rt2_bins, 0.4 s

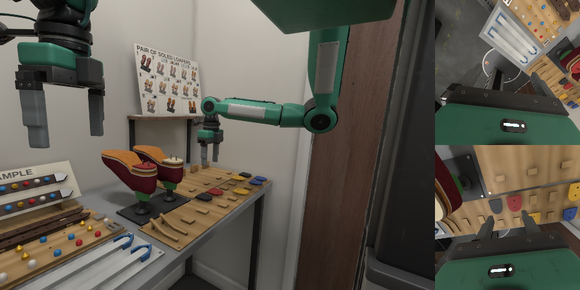R 437 -317 144, 0 1 -100, 1 -100 -1, 63. L 340 193 301, 0 0 -100, 50 -86 0, 110. Base. Camera -36 343 353, 55 -82 -18, -83 -56 5

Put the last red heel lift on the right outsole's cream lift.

0 124 113 75 128 128 128 109 128 128 128 128 128 128 0 128 128 128
